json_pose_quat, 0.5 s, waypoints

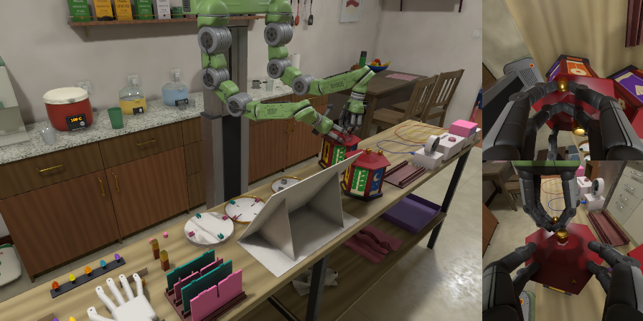R 539 126 180, 15 81 -57, 98 -18 0, 80, tips 18 -48 147, 18 48 147, -18 48 147, -18 -49 147. L 536 221 172, -5 -16 -99, 94 -33 0, 11, tips 19 13 146, 18 -13 146, -18 -5 143, -18 5 143. Base. Camera 1258 -1021 709, -68 57 -46, 64 77 0
{"right": {"position": [0.539, 0.126, 0.180], "rotation": [0.298, -0.678, -0.569, -0.357], "gripper": 0.080, "thumb": [0.018, -0.048, 0.147], "index": [0.018, 0.048, 0.147], "middle": [-0.018, 0.048, 0.147], "ring": [-0.018, -0.049, 0.147]}, "left": {"position": [0.536, 0.221, 0.172], "rotation": [0.051, 0.813, 0.575, -0.069], "gripper": 0.011, "thumb": [0.019, 0.013, 0.146], "index": [0.018, -0.013, 0.146], "middle": [-0.018, -0.005, 0.143], "ring": [-0.018, 0.005, 0.143]}, "base": [0.000, 0.000, 0.000]}

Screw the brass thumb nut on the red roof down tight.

{"right": {"position": [0.538, 0.125, 0.174], "rotation": [0.298, -0.679, -0.570, -0.353], "index": [0.018, 0.047, 0.147], "middle": [-0.018, 0.051, 0.147], "ring": [-0.018, -0.048, 0.147]}, "left": {"position": [0.534, 0.223, 0.172], "rotation": [0.045, 0.857, 0.508, -0.074], "gripper": 0.001, "thumb": [0.019, 0.009, 0.144], "index": [0.019, -0.006, 0.144], "middle": [-0.018, 0.000, 0.141], "ring": [-0.018, 0.000, 0.141]}}
